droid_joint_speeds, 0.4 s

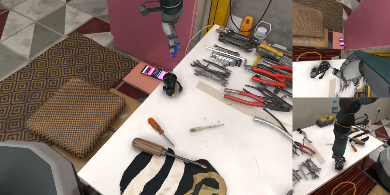R joints 20 57 62 46 -67, 676 -249 545, -22 -51 -83, 67 54 -51, 0, tips 28 41 123, 18 60 107, 4 48 120. Torso joints 286. Camera 80 -556 1086, 53 37 -76, 58 -82 0

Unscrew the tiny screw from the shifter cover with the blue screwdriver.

[-0.05, -0.04, 0.09, -0.02, -0.70, 1.00, 0.000, 0.000, 0.000, 0.000, 0.000, 0.000, 0.000, 0.000, 0.000, 0.000]
